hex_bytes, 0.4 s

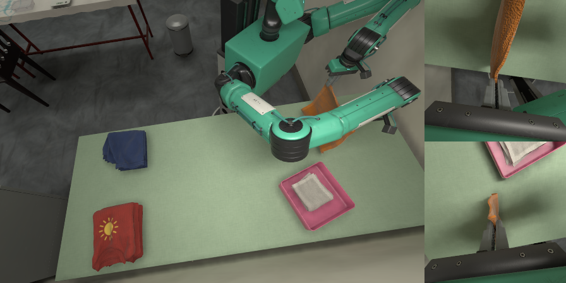R 509 697 359, -6 100 0, -99 -6 -13, 4. L 478 696 576, -5 100 0, -99 -5 -13, 3. Base. Camera 947, -6 91 40, 100 6 0

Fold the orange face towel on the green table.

80662F9887B4808806FFF7FD63198D7B1816805FFF800800800
